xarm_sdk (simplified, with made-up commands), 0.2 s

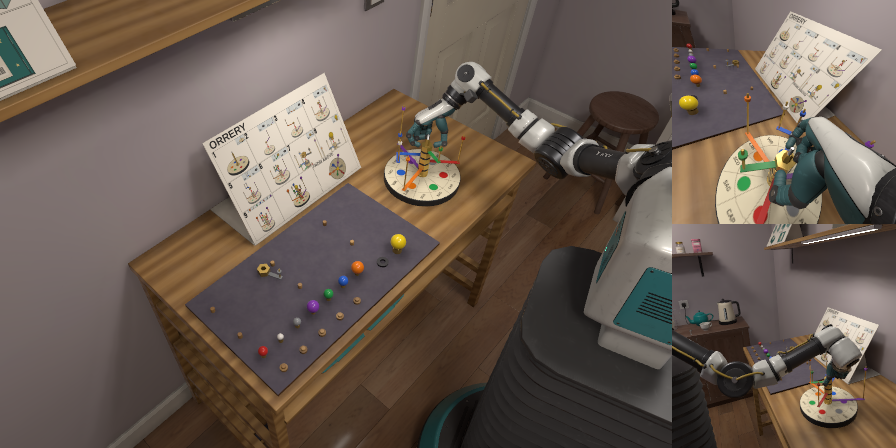R 542 -416 921, -16 34 -93, 90 43 0, 21, tips 16 22 106, 17 72 107, 7 43 69, -10 41 60, -21 39 55. Base. Camera 218 726 1902, 31 -59 -75, -88 -47 0
arm.set_servo_cartesian([541.6, -416.1, 921.2, 179.9, -22.0, 115.4])
arm.set_gripper_position(182)
arm.move_thumb(16.5, 21.9, 106.2)
arm.move_index(16.9, 71.5, 107.4)
arm.move_middle(6.6, 43.5, 69.1)
arm.move_ring(-9.8, 41.3, 60.5)
arm.move_little(-21.3, 39.0, 55.1)
base.move(0.0, 0.0, 0.0)

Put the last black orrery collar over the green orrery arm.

arm.set_servo_cartesian([542.5, -416.5, 934.1, 179.9, -22.0, 115.4])
arm.set_gripper_position(177)
arm.move_thumb(16.6, 22.5, 106.1)
arm.move_index(17.1, 71.2, 107.3)
arm.move_middle(6.6, 43.5, 73.8)
arm.move_ring(-9.8, 40.6, 65.3)
arm.move_little(-21.4, 39.5, 58.6)
